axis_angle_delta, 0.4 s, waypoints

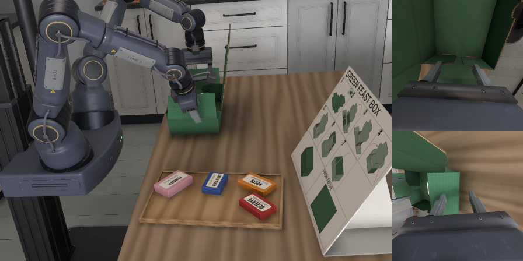R 465 -66 110, 17 50 -85, 11 -87 -49, 56. L 449 233 92, 1 0 -100, -100 -1 -1, 74. Base. Camera 616 -1375 699, -11 89 -45, 99 8 -8

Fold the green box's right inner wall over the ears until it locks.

right position: -0.1 4.3 -1.7; rotation: 0.09 0.64 0.76 0.1
left position: -0.1 0.1 -1.0; rotation: -0.31 0.24 -0.92 0.1; gripper: 6.0
base: 0.0 0.0 0.0
